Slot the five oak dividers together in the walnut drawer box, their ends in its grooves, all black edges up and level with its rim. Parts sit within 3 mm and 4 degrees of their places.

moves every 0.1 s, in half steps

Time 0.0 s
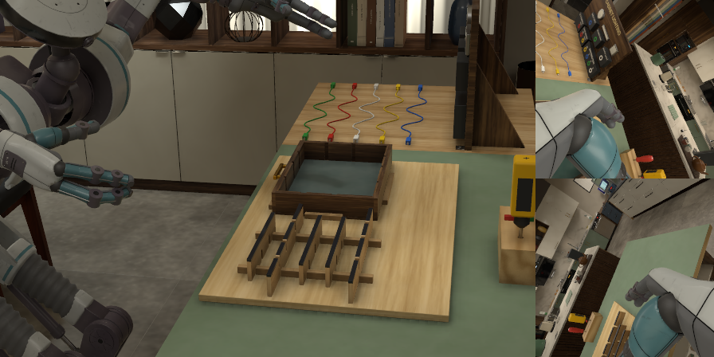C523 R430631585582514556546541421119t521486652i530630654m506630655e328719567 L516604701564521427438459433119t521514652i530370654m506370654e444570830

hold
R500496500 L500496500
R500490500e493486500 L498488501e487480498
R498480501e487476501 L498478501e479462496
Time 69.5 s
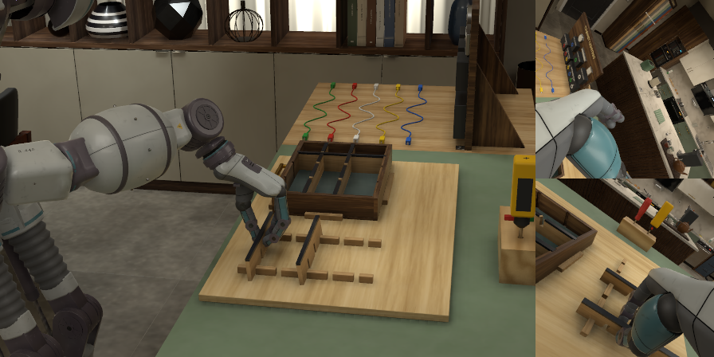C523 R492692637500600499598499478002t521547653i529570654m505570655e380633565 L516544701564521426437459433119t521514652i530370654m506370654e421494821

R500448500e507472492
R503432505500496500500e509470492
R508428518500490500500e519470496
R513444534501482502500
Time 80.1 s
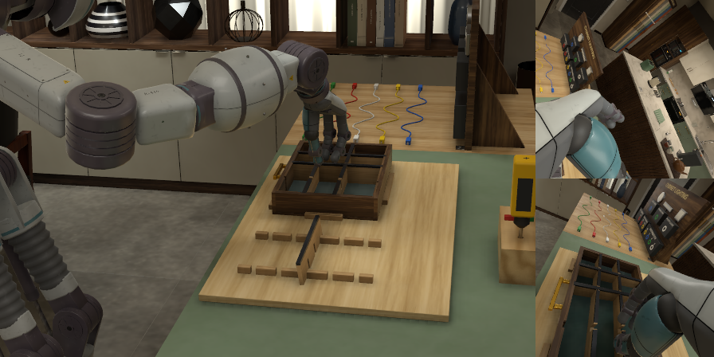C523 R524674690498600497564504577017t521539653i530577654m506577654e426622595 L516544701564521426437459434119t521514652i530370654m506370654e421495821

R487500420502538499500e453490442
R489500421502538499500
R488500419500538500500
R486502420500540500500
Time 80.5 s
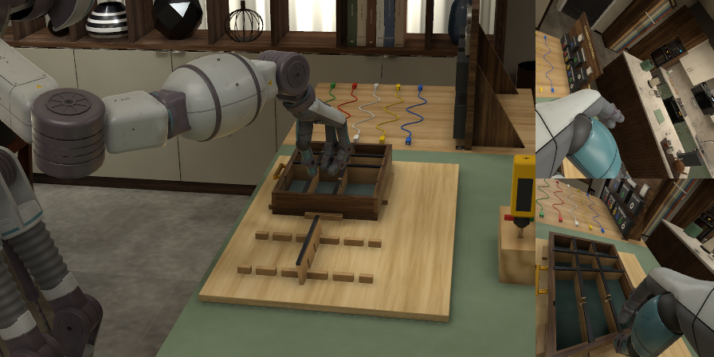C523 R521674673498600499583502555017t521539653i530577654m506577654e416621583 L516544701564521426437459434119t521514652i530370654m506370654e421495821

R488502422499540498500
R487502422499538498500e456496463
R487502422500538500500e458494467
R488504422500540500500e459498468
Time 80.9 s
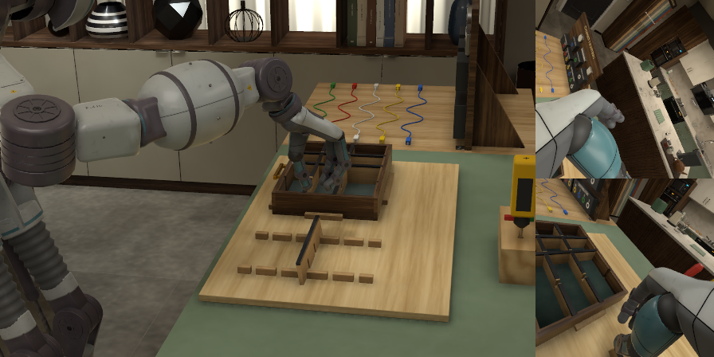C523 R518674656498600500596502529017t521539653i530577654m506577654e405621575 L516543701564521426437459434119t521514652i530370654m506370654e421494821

R488508422499540498500e459502473
R488508422499538498500
R489504421499538498500
R487510425497538499500
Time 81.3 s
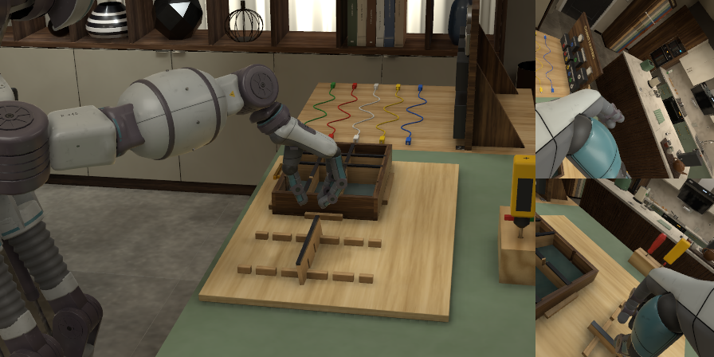C523 R516675639500600501600500500017t521539653i530577654m506577654e397622569 L516544701564521426437459434119t521514652i530370654m506370654e421494821

R488514431497534499500
R492522447500526500500
R494528462500518500500e487506494
R497528483498510501500e496504498
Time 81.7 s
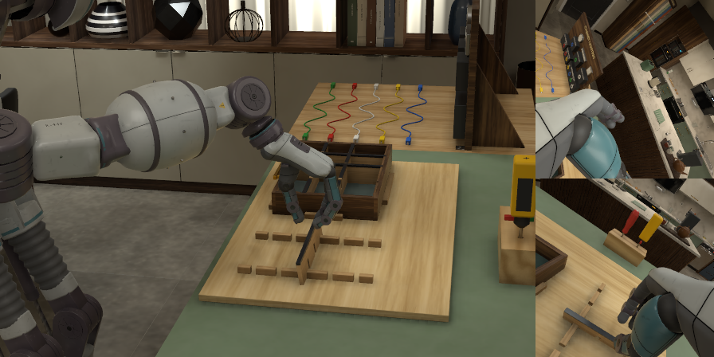C523 R514680627500600501598500479017t521539653i530577654m506577654e391624567 L516544701564521426437459434119t521514652i530370654m506370654e421494821

R500518496
hold
hold
hold
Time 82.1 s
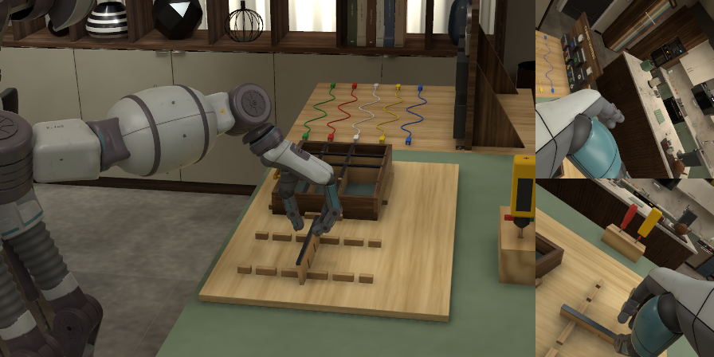C523 R514682626500600500598500478017t521539653i530577654m506577654e392624567 L516544701564521426437459434119t521514652i530370654m506370654e421494821

hold
Re501492497
Re506470494
Re510450490
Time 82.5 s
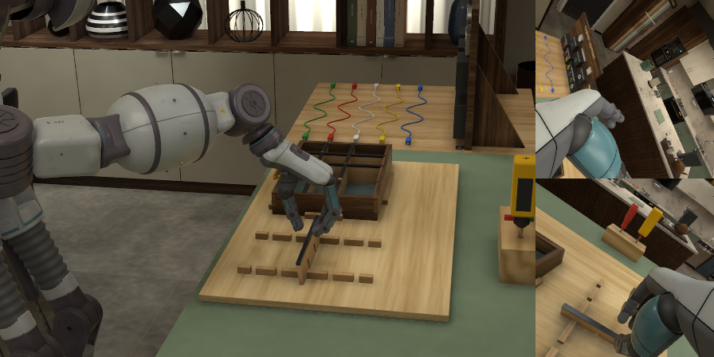C523 R514682626500600500598500478017t521539653i530577654m506577654e392622566 L516544701564521426437459433119t521514652i530370654m506370654e421494821

R502498499e513440490
Re512440493
Re513440495
R499500498e514440497
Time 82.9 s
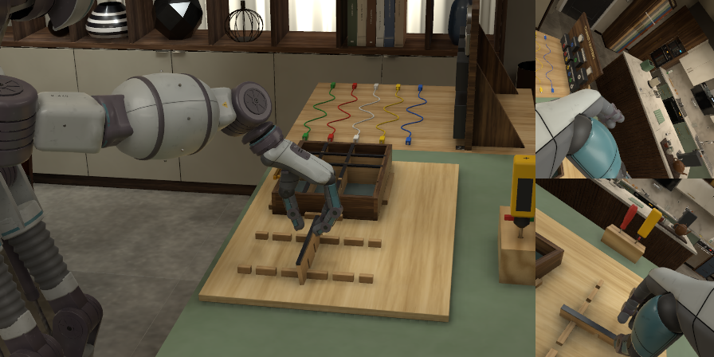C523 R514682626500600500598500478017t521539653i530577654m506577654e395609565 L516544701564521427437459433119t521514652i530370654m506370654e421494821

R497502499500500500500e515442498
Re514440501
R500500500e516440504
Re518440508
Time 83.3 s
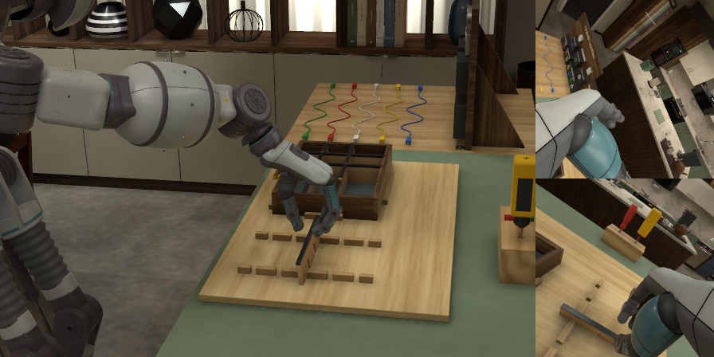C523 R514682626500600500598500478017t521539653i530577654m506577654e398596565 L516544701564521426437459433119t521514652i530370654m506370654e421494821

Re519440510
Re519440512
Re520440514
Re522438518
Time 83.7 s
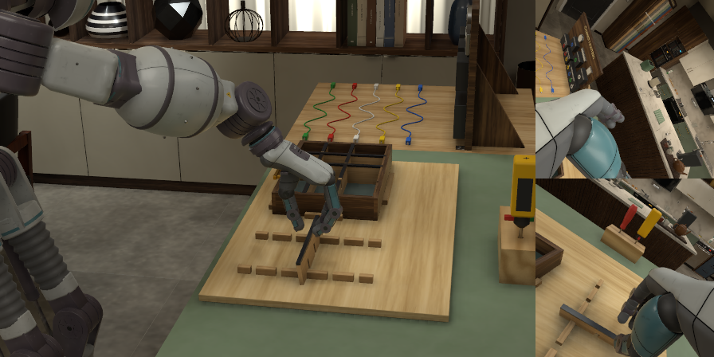C523 R514682626500600500598500478017t521539653i530577654m506577654e402583568 L516544701564521426437459433119t521514652i530370654m506370654e421494821

Re525440523
Re524438526
Re522438527
Re524442530
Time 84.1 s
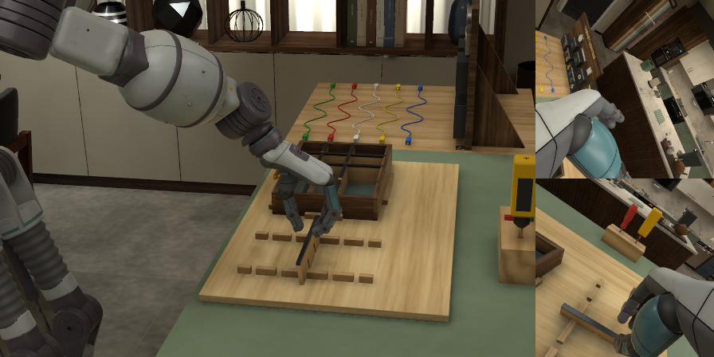C523 R514683626500600500598500478017t521539653i530577654m506577654e407571572 L516544701564521427438459433119t521514652i530370654m506370654e421494821

R502498499e523440533
Re521454529
R499500498
hold
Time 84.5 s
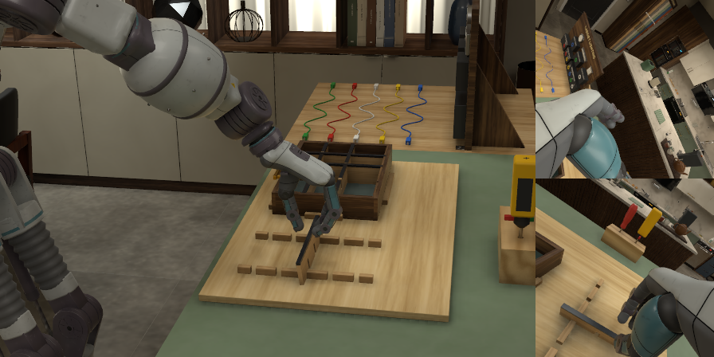C523 R514682626500600500598500478017t521539653i530577654m506577654e411562577 L516544701564521426438459433119t521514652i530370654m506370654e421494821

hold
hold
hold
R499506503497500495500
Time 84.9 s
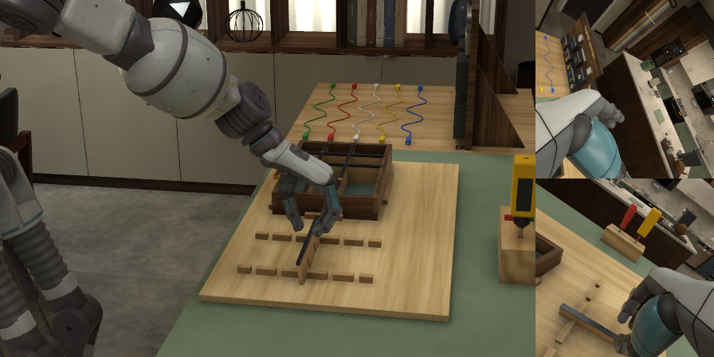C523 R514682626500600500598500478017t521539653i530577654m506577654e411562577 L516544701564521426437459433119t521514652i530370654m506370654e421494821

R498510504496500489500e485538478
R495518503496500484500e475568464
R496524500495500480500e471584461
R496536500497500483500e475586468
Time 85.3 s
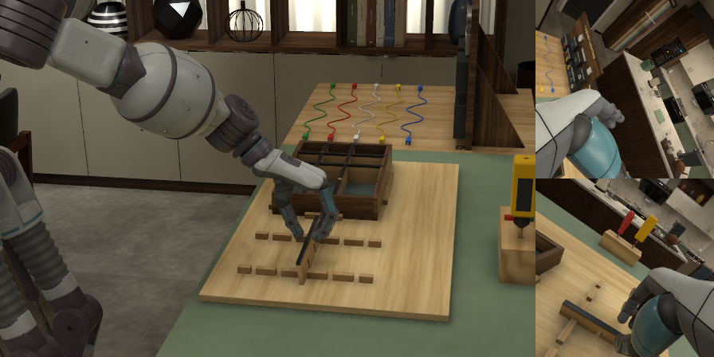C523 R513687626512599496597487478017t521539653i530577654m506577654e407574572 L516544701564521426437459434119t521514652i530370654m506370654e421495821

R500536500498500489500e480576477
R501530502e488558486
R499524503e491540492
R501510502e495520496
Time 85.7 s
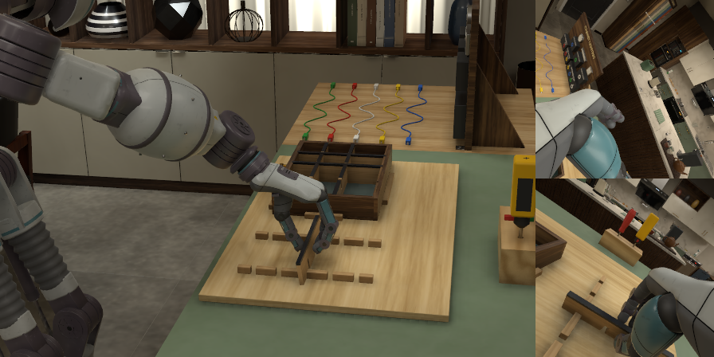C523 R514692626515599496596485478017t521539653i530577654m506577654e404586568 L516543701564521426437459434119t521514652i530370654m506370654e421495821

R500504500
hold
hold
hold
hold
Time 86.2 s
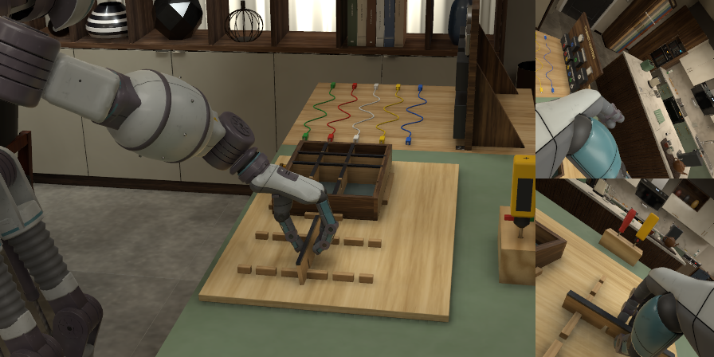C523 R513693626515599496596485478017t521539653i530577654m506577654e403587568 L516544701564521426437459434119t521514652i530370654m506370654e421495821

Rt500502500i500497500m500497500
Rt500504500i500495500m500495500
Rm500495500
Rt500504500i500495500m500495500
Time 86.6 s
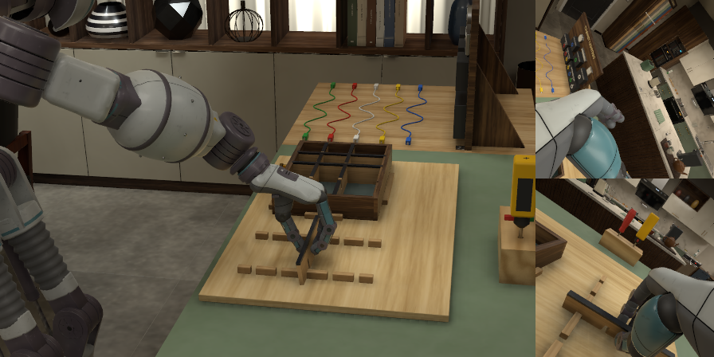C523 R514693626515599496596485478009t521542653i530572655m506572654e403587568 L516544701564521426437459434119t521514652i530370654m506370654e421495821

Rt500503500i500495500m500495500
Rt500503500i500495500m500495500
Rt500499500m500499500
Rt501506498i500496498m500498498
